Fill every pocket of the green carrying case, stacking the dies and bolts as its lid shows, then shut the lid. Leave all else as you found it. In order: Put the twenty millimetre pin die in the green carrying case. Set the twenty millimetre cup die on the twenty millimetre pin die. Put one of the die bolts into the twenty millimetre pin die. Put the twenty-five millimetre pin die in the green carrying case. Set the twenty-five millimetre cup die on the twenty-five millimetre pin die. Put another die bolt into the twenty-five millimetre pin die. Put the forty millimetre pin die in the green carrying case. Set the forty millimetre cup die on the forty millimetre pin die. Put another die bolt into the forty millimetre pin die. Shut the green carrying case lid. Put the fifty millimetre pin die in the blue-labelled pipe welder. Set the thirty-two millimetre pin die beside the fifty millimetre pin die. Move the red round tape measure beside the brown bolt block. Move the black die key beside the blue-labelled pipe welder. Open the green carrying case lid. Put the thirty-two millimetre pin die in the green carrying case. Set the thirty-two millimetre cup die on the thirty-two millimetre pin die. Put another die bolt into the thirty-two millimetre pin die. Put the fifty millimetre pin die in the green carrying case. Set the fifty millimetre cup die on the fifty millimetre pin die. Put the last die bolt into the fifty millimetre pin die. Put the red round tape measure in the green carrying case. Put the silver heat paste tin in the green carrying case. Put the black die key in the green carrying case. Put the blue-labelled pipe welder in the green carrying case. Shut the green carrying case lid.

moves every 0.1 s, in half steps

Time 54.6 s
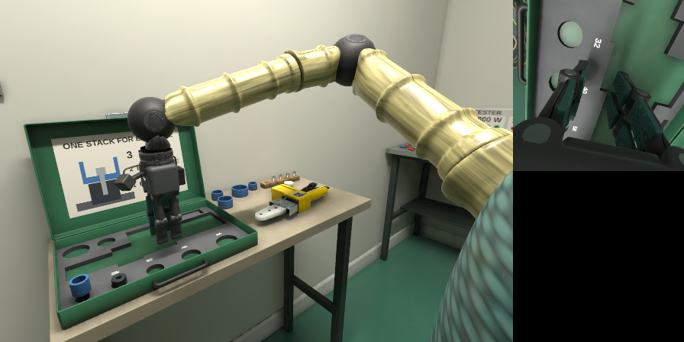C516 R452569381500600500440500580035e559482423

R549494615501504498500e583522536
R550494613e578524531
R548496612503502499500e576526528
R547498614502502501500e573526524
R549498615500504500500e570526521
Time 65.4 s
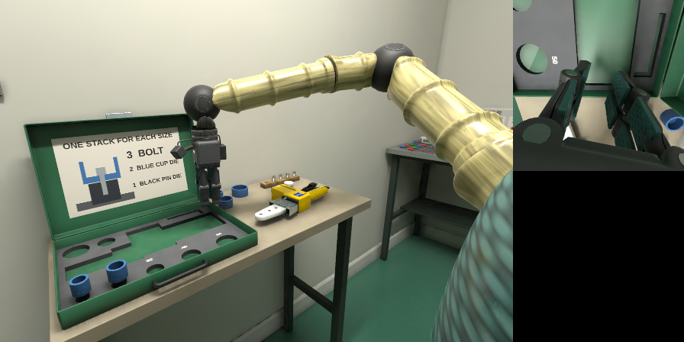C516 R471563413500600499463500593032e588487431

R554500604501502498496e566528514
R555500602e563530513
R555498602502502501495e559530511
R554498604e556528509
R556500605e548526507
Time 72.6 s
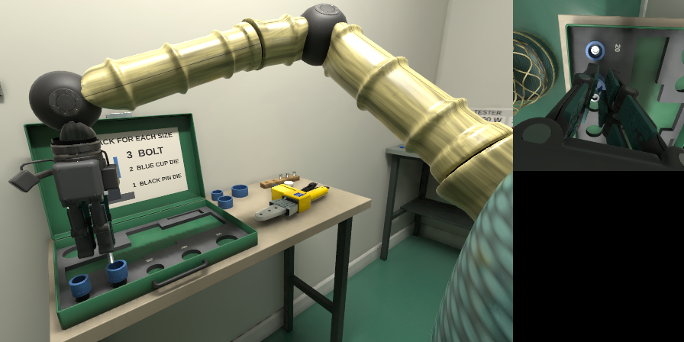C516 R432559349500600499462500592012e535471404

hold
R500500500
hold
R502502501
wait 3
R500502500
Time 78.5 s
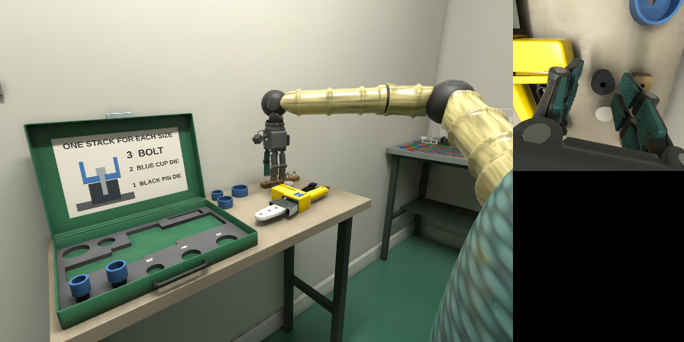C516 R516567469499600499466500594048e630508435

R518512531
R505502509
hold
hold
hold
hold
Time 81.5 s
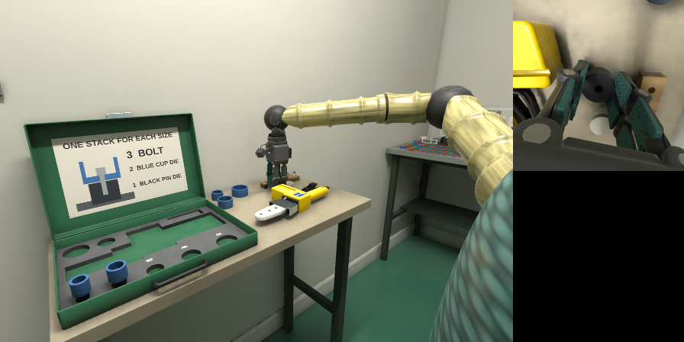C516 R517578472500600500466500594035e631512435

R500468496500504500500
R496440489500508500500e500486496
R482424463499516502500e494476495
R465430434499526502500e487468494
R452452410499532502500e480466495
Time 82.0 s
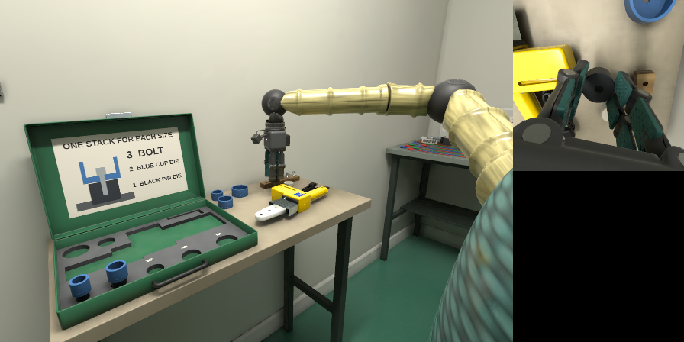C516 R513564465499600500478500598035e631507434

R446484396498536504500e473468496
R443500393498538504500e469466496
R442500390498538504500e464464496
R443498388499536506500e458462495
R443498388499536506500e452458493
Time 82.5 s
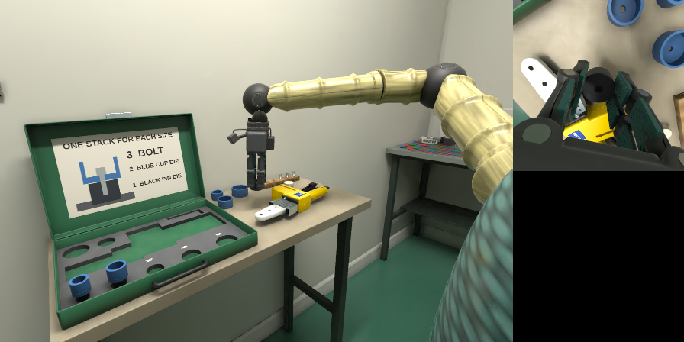C516 R498562435495600501513499599035e621496433

R442498390499538506500e445454489
R442500390500538504500e437450487
R443500388500536504500e431446482
R443500388500536504500e425442477
R442500390500538504500e418442472
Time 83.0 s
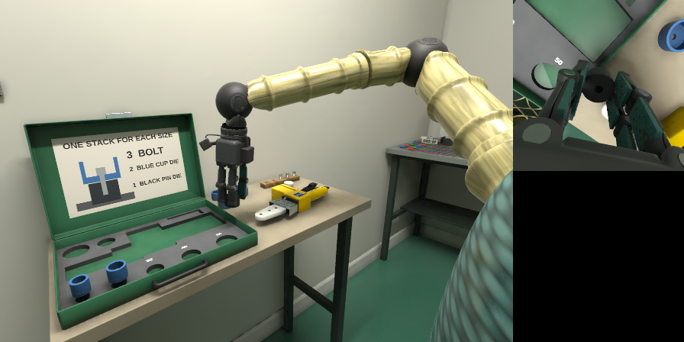C516 R483562406493600505547499588035e603482428

R442500390500538504500e413438465
R442500390500536504500e407438457
R444502391500536504500e405442452
R452520406501532503500e408456456
R461538428501526503500e420472464
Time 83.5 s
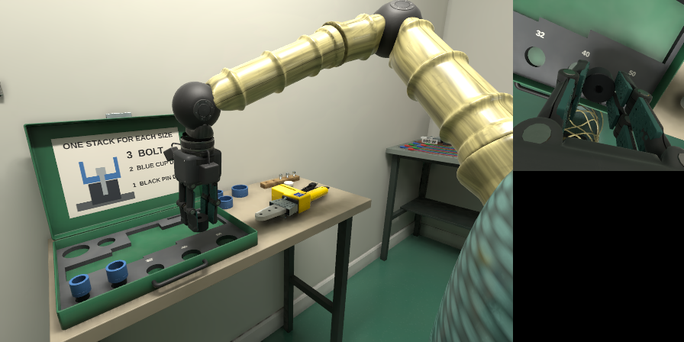C516 R469563377492599510574499567035e577466416

R477546460499516502500e445490480
R494542486499506502500e472504498
R501526498499502502500
hold
hold
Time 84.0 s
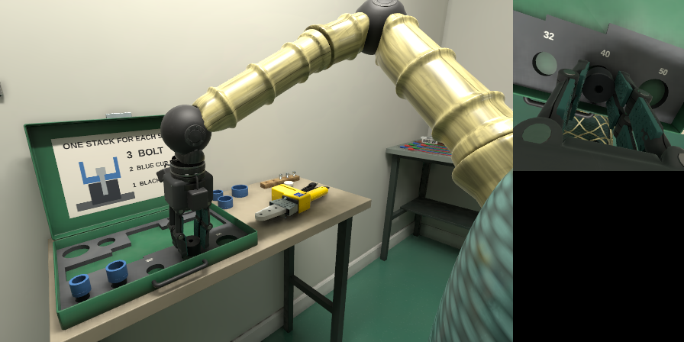C516 R466572372492599510579500561035e569465414

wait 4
R500500500
hold
hold
hold
R500502500
R500506500
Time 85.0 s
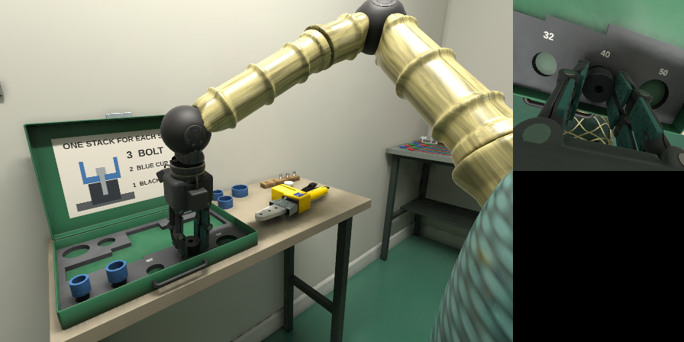C516 R466572372492599510579500561035e569465414

R498510499
R498510499
R500508500
R501504498
R502502496498500499500
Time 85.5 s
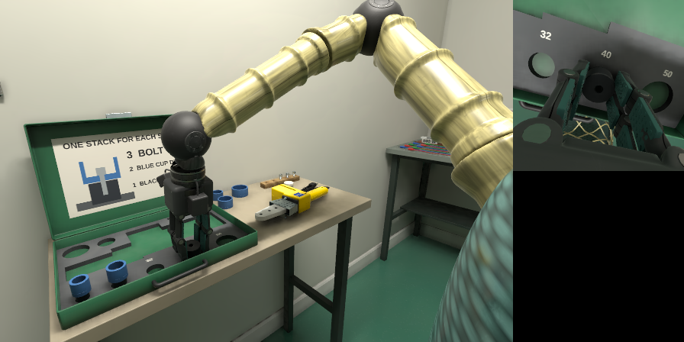C516 R466575372492599510579500561035e568465414

R501502498494500495500
R499502502490500493500
R496504503488500492500
R497506501490500493500
R497508501494500495500
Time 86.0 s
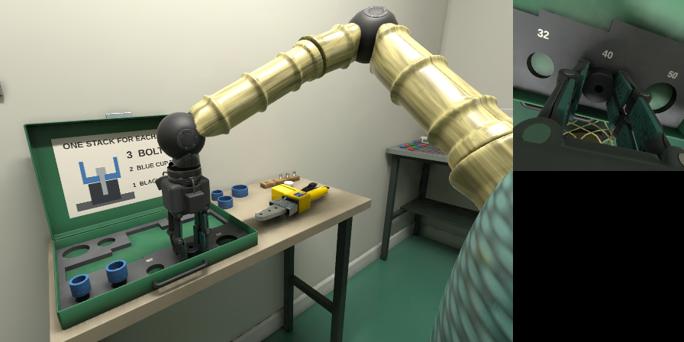C516 R466576372498600502579500561035e567469417

R499508502495500496500e495516511
hold
R500502500
hold
hold
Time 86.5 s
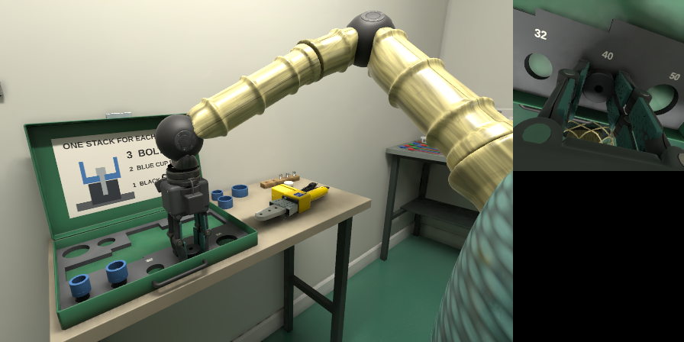C516 R465577373500600500579500561035e566471418

R500500500500500500510
hold
hold
hold
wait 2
R500480500
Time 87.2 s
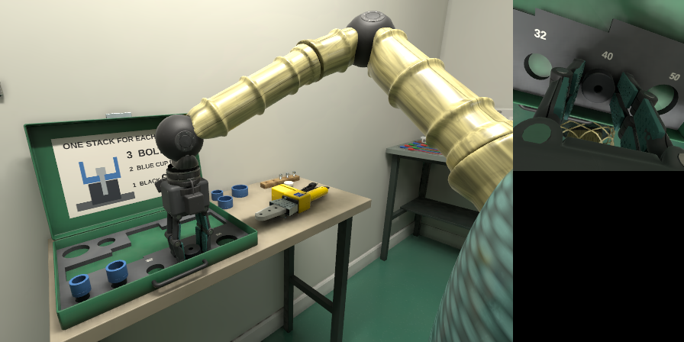C516 R466577373500600500579500561045e566471418

R500464504500500500503
R506464529500500500503e530500508
R511474561500500500506e541514520
R516484592e554522526
R520488610500500500505e558528528
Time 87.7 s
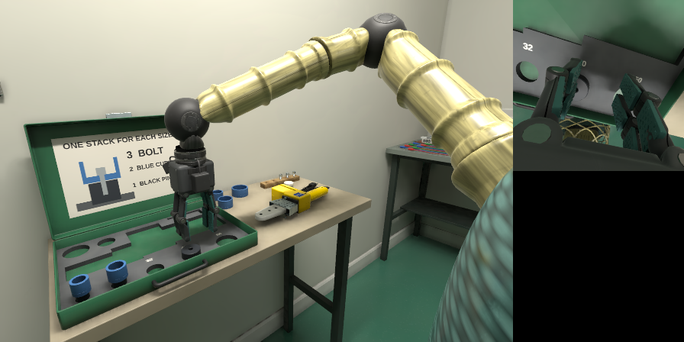C516 R468569385500600500579500561051e575473421

R521492617e558532528
R520496619501500498504e551532527
R520498619e544530524
R520498619502500501503e541528520
R521498617e538530518
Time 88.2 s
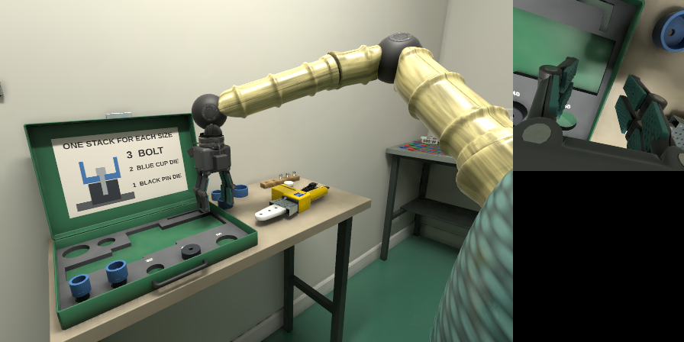C516 R473568417500600499579501561062e590481428

R520498614e529526514
R516500596e519520511
R513500570e512514508
R507500537e505508504
R501498512503502499503
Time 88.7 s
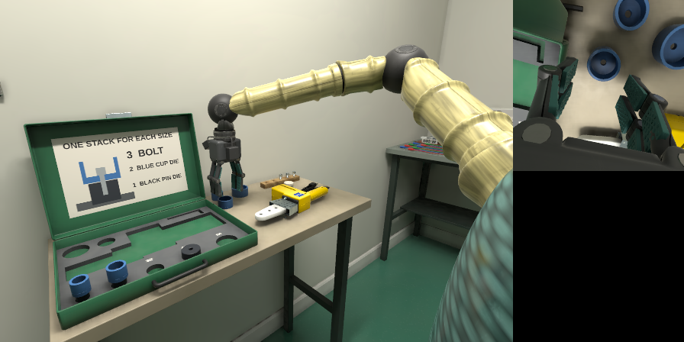C516 R477568440500600499579501561062e595487432

R498498499
hold
hold
hold
hold
hold
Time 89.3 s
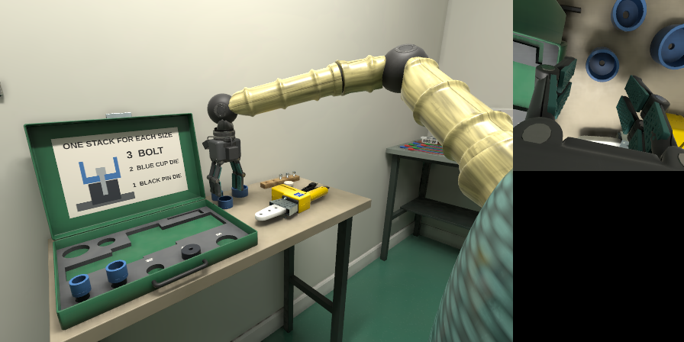C516 R477568440500600500579500561065e595487431

hold
R500522500
R501542503
R499546502
R500536500e496518509
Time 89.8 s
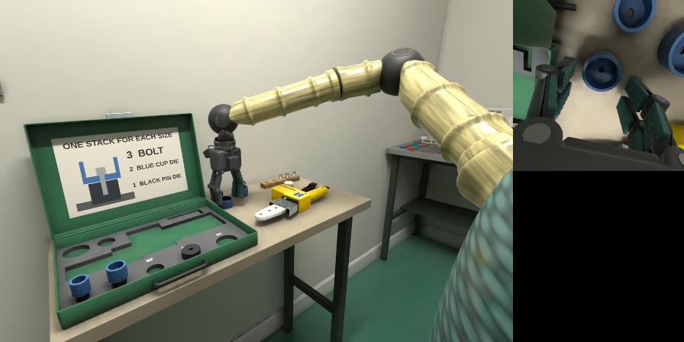C516 R477576440500600500579500561065e594488432

R501520498e499514506
hold
hold
R499498497500498500460
R498500499500498500460
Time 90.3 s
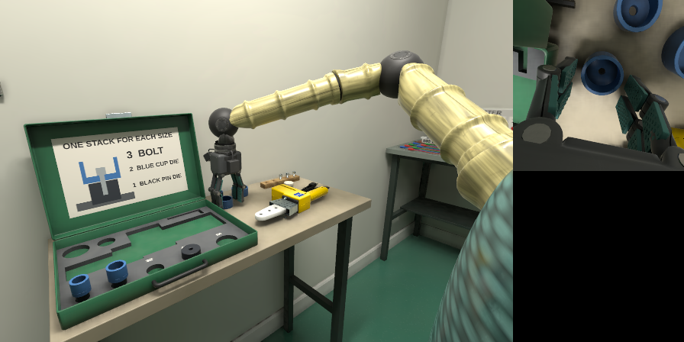C516 R477578440500600500579500561055e594490433

R500500500500500500460
R501500498500500500460
R499498497500500500490
R498498499500500500490
R500498500500500500490
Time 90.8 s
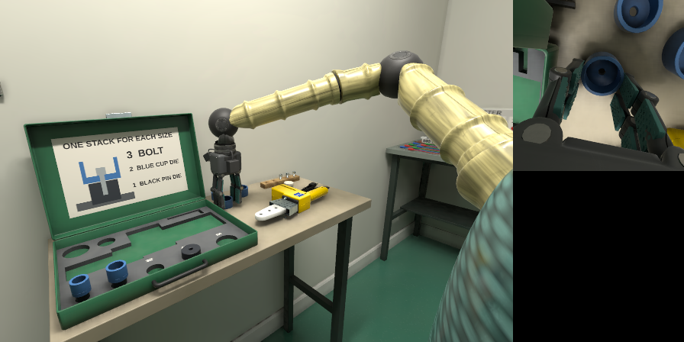C516 R477578440500600500579500561047e594490433

hold
hold
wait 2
R503472488
R510446474
R517438437e525472485
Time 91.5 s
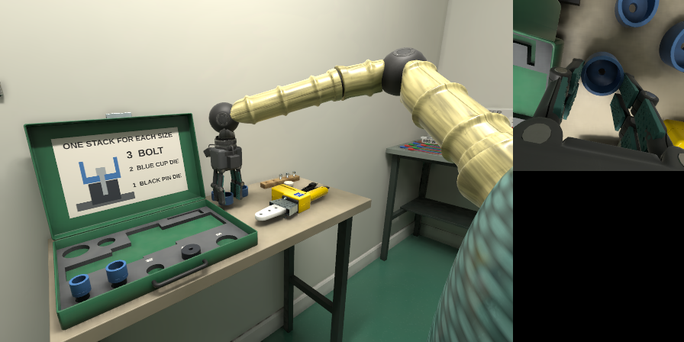C516 R478572438500600500579500561047e596487432

R520448403e523472484
R509464384e506468483
R495476378e485466481
R482486376e464464478
R473490376e451462476
